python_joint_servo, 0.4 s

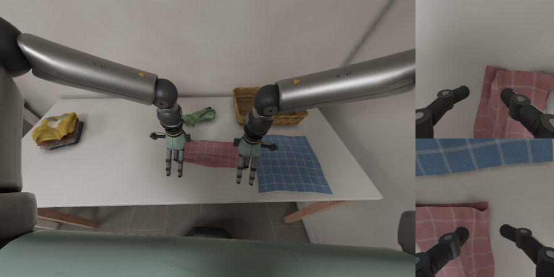R joints 112 29 -122 120 -62 6 1, 441 -132 75, 0 1 -100, -100 6 0, 36, tips 0 -28 145, 23 103 129, 0 26 146, -23 101 131. L joints 114 27 -125 117 -60 8 -9, 461 136 74, 1 1 -100, 100 -7 1, 37, tips 0 28 145, 23 -102 129, 0 -26 147, -23 -102 129. Torso joints 693. Base. Camera 130 3 612, 61 3 -79, 4 -100 0
right.servo_j([1.953, 0.508, -2.129, 2.097, -1.085, 0.107, 0.013])
right.gripper.move(0.036)
right.move_thumb(0.000, -0.028, 0.145)
right.move_index(0.023, 0.103, 0.129)
right.move_middle(0.000, 0.026, 0.146)
right.move_ring(-0.023, 0.101, 0.131)
left.servo_j([1.985, 0.470, -2.185, 2.034, -1.048, 0.142, -0.152])
left.gripper.move(0.037)
left.move_thumb(0.000, 0.028, 0.145)
left.move_index(0.023, -0.102, 0.129)
left.move_middle(0.000, -0.026, 0.147)
left.move_ring(-0.023, -0.102, 0.129)
torso.move(0.693)
base.move(0.000, 0.000, 0.000)

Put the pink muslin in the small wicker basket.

right.servo_j([1.944, 0.502, -2.106, 2.097, -1.102, 0.108, 0.146])
right.gripper.move(0.040)
right.move_thumb(0.000, -0.030, 0.145)
right.move_middle(0.000, 0.028, 0.146)
right.move_ring(-0.023, 0.104, 0.128)
left.servo_j([1.987, 0.440, -2.189, 1.981, -1.039, 0.171, -0.292])
left.gripper.move(0.040)
left.move_index(0.023, -0.103, 0.129)
left.move_middle(0.000, -0.028, 0.147)
left.move_ring(-0.023, -0.103, 0.129)
